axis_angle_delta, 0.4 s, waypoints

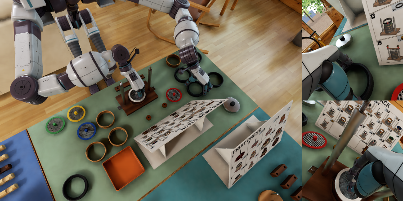R 694 92 68, 0 0 -100, 100 7 0, 7, tips 21 44 153, 33 67 154, 9 76 155. L 821 441 21, 0 -1 -100, -82 -57 0, 106, tips 22 5 154, 34 -123 156, 9 -120 155. Base. Camera 1147 -133 937, -37 27 -89, 51 86 5

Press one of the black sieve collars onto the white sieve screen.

right position: 0.0 0.0 0.9; rotation: -0.36 0.15 -0.92 0.1; gripper: 3.2; thumb: 0.0 -1.2 0.0; index: 0.0 1.7 0.1; middle: 0.0 1.1 -0.1
left position: -0.2 -1.2 3.4; gripper: 9.1; thumb: 0.0 -1.3 0.2; index: 0.0 0.4 0.1; middle: 0.0 1.0 0.0
base: 0.0 0.0 0.0
